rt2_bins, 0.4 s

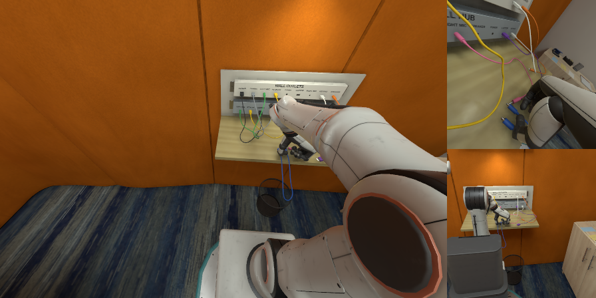R 486 -113 879, 1 9 -100, 21 -97 -8, 4, tips 25 48 155, 26 85 157, 9 62 105, -14 57 94, -30 55 84. Base. Camera 19 161 1418, 67 4 -74, 7 -100 0

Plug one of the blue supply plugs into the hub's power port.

0 127 128 121 128 127 131 255 128 132 128 128 125 128 128 128 128 128 128 128 128 128 128 128 128 128
